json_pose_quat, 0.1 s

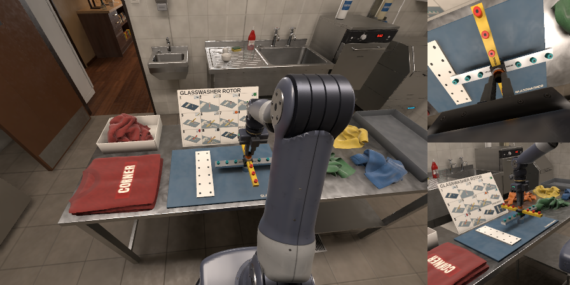R 516 -59 134, 0 0 -100, 0 -100 0, 15. Base. Head -6 45. Camera 22 145 705, 70 -7 -71, -10 -100 0
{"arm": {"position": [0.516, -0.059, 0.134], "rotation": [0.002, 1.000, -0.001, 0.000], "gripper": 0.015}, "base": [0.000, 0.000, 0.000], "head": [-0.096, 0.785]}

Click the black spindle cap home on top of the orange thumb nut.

{"arm": {"position": [0.516, -0.058, 0.134], "gripper": 0.029}}
